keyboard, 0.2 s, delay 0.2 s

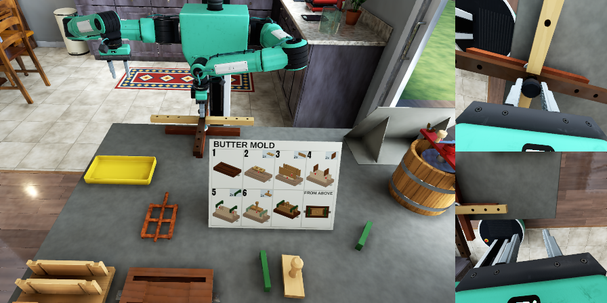R -439 503 1064, 0 100 0, -99 0 -15, 46. L -102 663 1040, -1 100 1, 6 1 -100, 34. Base. Camera 787, 1 65 76, 100 -2 0

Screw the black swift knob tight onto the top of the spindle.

L> z12
